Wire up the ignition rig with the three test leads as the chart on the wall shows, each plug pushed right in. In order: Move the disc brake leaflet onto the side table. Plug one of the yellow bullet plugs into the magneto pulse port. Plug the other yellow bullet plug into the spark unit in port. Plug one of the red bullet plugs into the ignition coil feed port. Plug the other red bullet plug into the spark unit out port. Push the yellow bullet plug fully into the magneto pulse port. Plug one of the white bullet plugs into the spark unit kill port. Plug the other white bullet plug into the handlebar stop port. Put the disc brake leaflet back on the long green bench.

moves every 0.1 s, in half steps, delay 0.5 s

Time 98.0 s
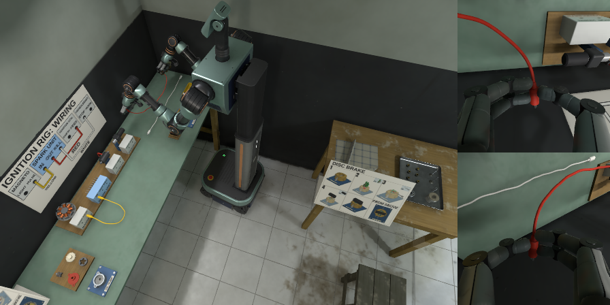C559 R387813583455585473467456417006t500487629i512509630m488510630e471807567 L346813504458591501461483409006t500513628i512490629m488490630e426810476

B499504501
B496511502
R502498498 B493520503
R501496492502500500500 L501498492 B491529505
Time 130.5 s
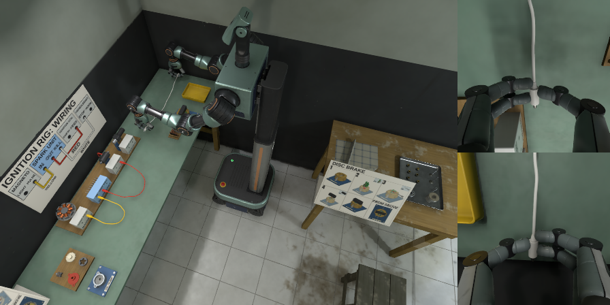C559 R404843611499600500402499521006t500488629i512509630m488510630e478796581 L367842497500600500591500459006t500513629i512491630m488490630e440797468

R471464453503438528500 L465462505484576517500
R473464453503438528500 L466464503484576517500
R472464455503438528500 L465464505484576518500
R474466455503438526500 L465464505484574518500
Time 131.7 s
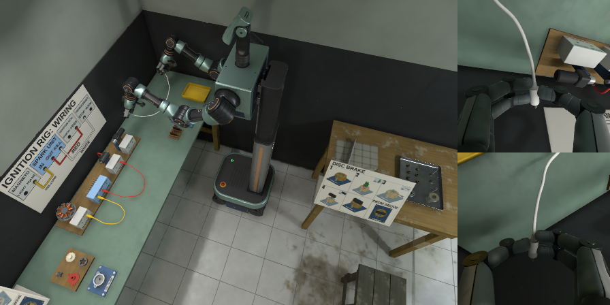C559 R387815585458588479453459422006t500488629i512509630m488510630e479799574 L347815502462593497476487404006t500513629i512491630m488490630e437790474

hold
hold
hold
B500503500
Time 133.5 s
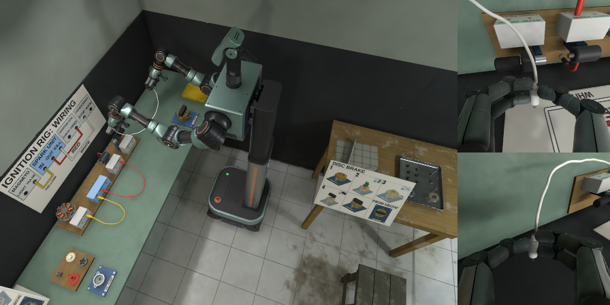C559 R372813540455585474467457416006t500488629i512509630m488510630e465799531 L331813459458591500462482409006t500513629i512491630m488490630e423790430

B498550500
B499541500
B499532500
B500521500
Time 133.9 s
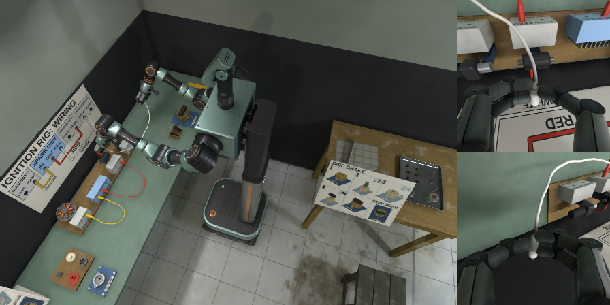C559 R364813515455586474467457416006t500488629i512509630m488510630e456799504 L323813435458591500462483409006t500513629i512491630m488490630e415790403

B500511500
hold
hold
hold
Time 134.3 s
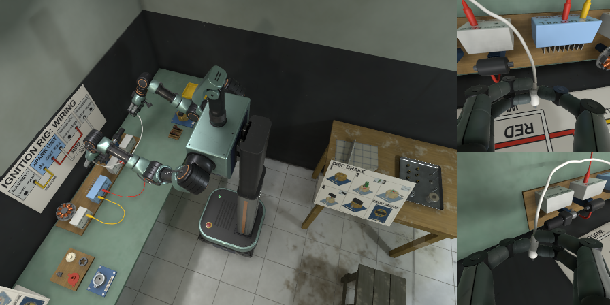C559 R357813494455586474467457416006t500488629i512509630m488510630e451799487 L317813414458591501462483409006t500513629i512491630m488490630e410790386

hold
hold
hold
hold
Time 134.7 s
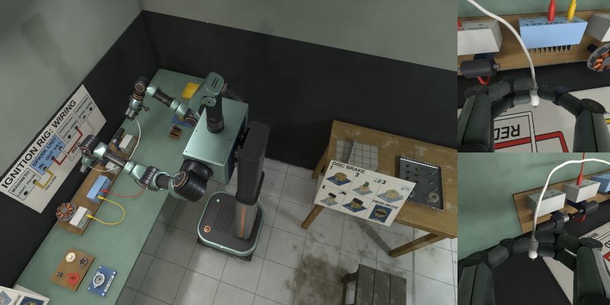C559 R356813492455586474467457416006t500488629i512509630m488510630e450799485 L316813412458591500462483409006t500513629i512491630m488490630e409790384

hold
R503506490498498498500 L510504497498500498500
R504514478496494496500 L519514492495498493500
R506528458495490493500 L531530487489498487500
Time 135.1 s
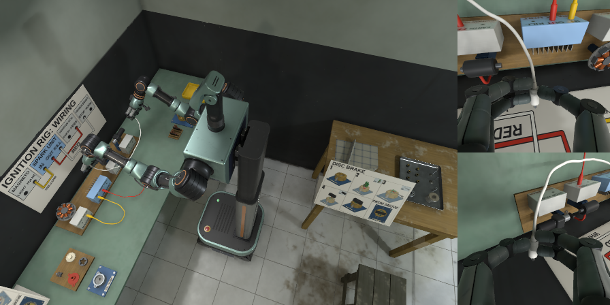C559 R357813493455586474467457416006t500488629i512509630m488510630e450799485 L316813412458591500462483409006t500513629i512491630m488490630e409790384

R508542442493486491500 L544542482484496482500
R509558429491480487500 L557554478480496478500
R510564419489478485500 L563562476477494474500
R510564417489478485500 L561566474477494474500
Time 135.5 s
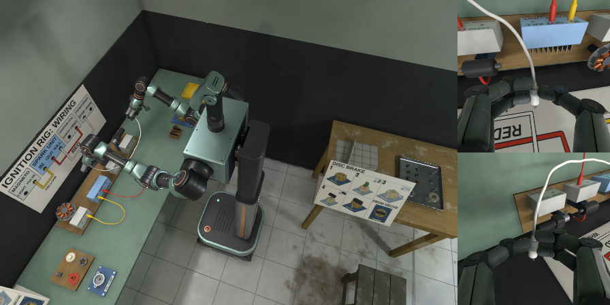C559 R357814492457586472467456416006t500488629i512509630m488510630e450799484 L317814412459591499462482409006t500513629i512491630m488490630e409791384

R508564422491480485500 L555564473478494476500
R503562432493484489500 L545564476482496480500
R496560441495488491500 L530564479487498485500
R492552457496494496500 L512554483493498491500
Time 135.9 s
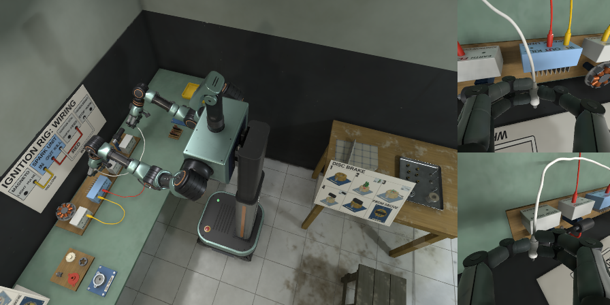C559 R359826477469587461475453415006t500488629i512509630m488510630e449800476 L329826407475596485461475411006t500513629i512491630m488490630e413794385

R489544471498498498500 L499548486
R492530483 L495532489
R495516491 L497520492500500500500
R498506496
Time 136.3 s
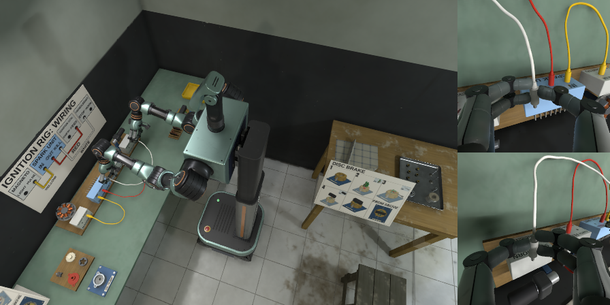C559 R359838463481587454481451415006t500488629i512509630m488510630e446799469 L337838402488595472460470413006t500513629i512491630m488490630e416796385

hold
hold
hold
L502498500
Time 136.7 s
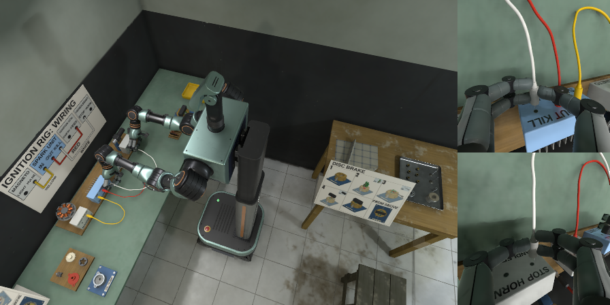C559 R357847458484587453481450415006t500488629i512509630m488510630e445797468 L337847400491595470460469414006t500513629i512491630m488490630e415796383

hold
hold
R504498500
hold
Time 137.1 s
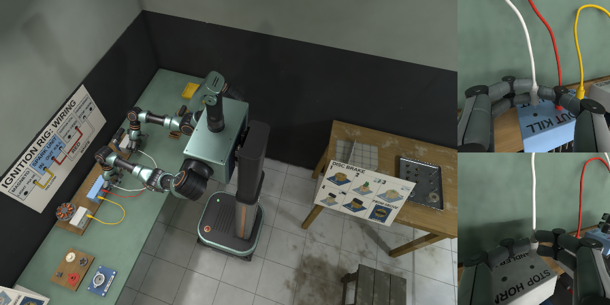C559 R357848457483587453481450415006t500488629i512509630m488510630e445797467 L337848400491595470460469414006t500513629i512491630m488490630e414796383

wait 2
R496498502 L496498502
R489498505500498498500 L492498503
R487496505 L488498503
R489496505 L490498503
R492498503 L490496503
R491496505 L492496503
R489496505 L490496503
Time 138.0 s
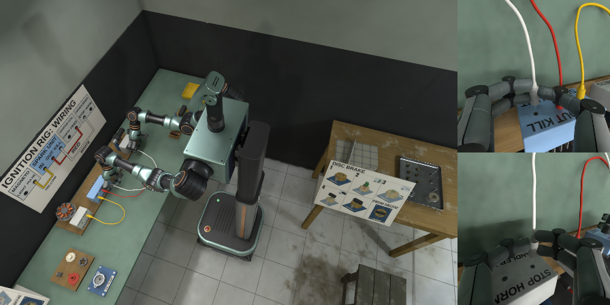C559 R356848458484587453481450415006t500488629i512509630m488510630e443796468 L336848400491595470460469414006t500513629i512491630m488490630e413795383

R487496505 L487496505
R483496506 L483498504t500489494
R481498508 L481498506
R477496508 L477496508
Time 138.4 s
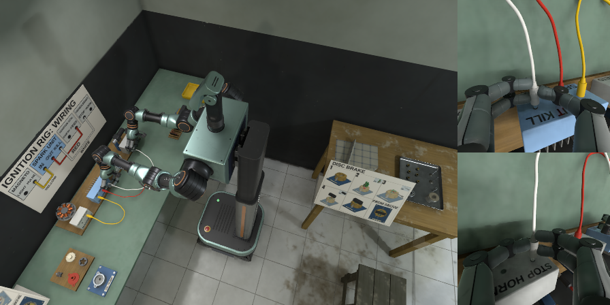C559 R353848459485587453481450415006t500488629i512509630m488510630e440793470 L333848401492595470460469414006t500513629i512491630m488490630e410792384

R477496508 L475496508
R477496508 L479496508
R477496508 L477496508
L479496506
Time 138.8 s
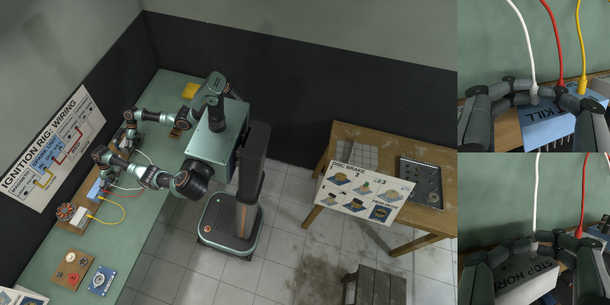C559 R352848459485587453481450415006t500488629i512509630m488510631e438789471 L332848401492595470460469414006t500513629i512491630m488490630e408789384

R483496506 L483498506
R492498503 L492498503
R500498500500500502500 L500498500
R504498498 L506498499
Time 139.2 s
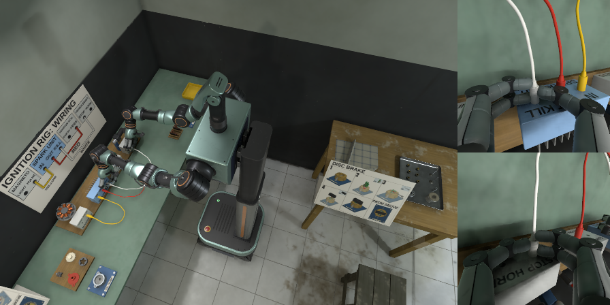C559 R351848460485587453481450415006t500488629i512509630m488510631e435785473 L331848402492595470460469414005t500513629i512491630m488490630e405785385

R508498497 L510498497
R508498497
L508498497
hold
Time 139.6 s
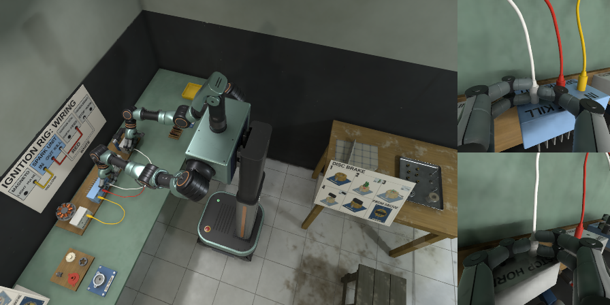C559 R351848460484587453481450415005t500488629i512509630m488510631e437789472 L331848402491595470460469414005t500513629i512491630m488490630e407788384

hold
L504496498 B500500500
hold
hold
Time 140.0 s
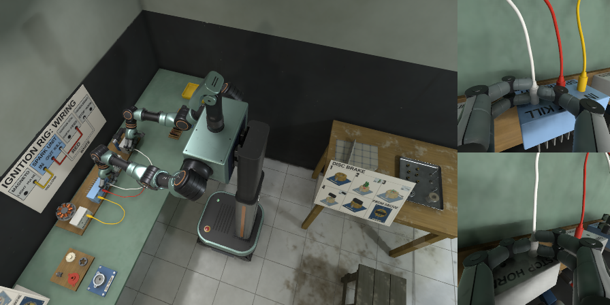C559 R351848460484587452481450415005t500488629i512509630m488510631e439791471 L331848402491595470460469414005t500513629i512491630m488490630e409791384

hold
hold
hold
hold
hold
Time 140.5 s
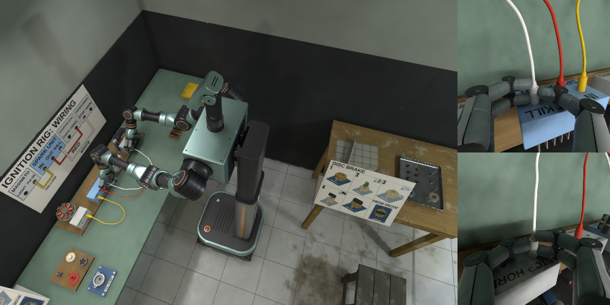C559 R351848460484587452481450415005t500488629i512509630m488510631e439791471 L331848402491595470460469414005t500513629i512491630m488490630e409790384

Ri500491496m500490495 Li500509495m500510495
Rt500509494i500493496m500492495 Lt500491495i500507496m500508496
Rt500502498i500500499m500499498 L506498497t500498498i500500499m500500499
Rt500494500i500508500m500507500 L508500497t500506500i500492500m500493500
Rt500492501i500510501m500509500 Lt500508500i500490500m500491500
Rt500492501i500510501m500509500 Lt500508501i500490501m500491501
R504496498i500505500m500505500 Li500495501m500495501
Rt500498500i500502500 Lt500501500i500498500m500498500
hold
Rm500499500
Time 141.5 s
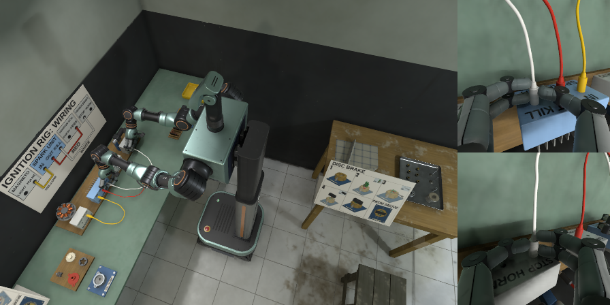C559 R352848459485587452481450415015t500483629i512515630m488515630e439791471 L332848401492595470460469414015t500517629i512485630m488485630e409791384

Rt500501500
hold
hold
R504496500 L504494500
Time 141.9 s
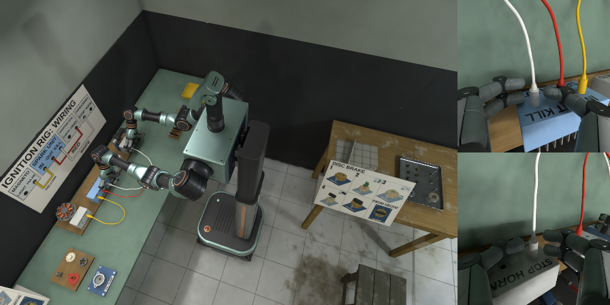C559 R352848459485587452481450415024t500479629i512520631m488520630e439791471 L332848401491595470460469414024t500521629i512480631m488480631e409791384

R506492501 L506490501
R511480507 L510478503
R517466516 L513464507
R524456524494506495500 L517452510503492494500
R531448531489512487500 L521444508505482486500
R539452536482518478500 L524446500515470491500
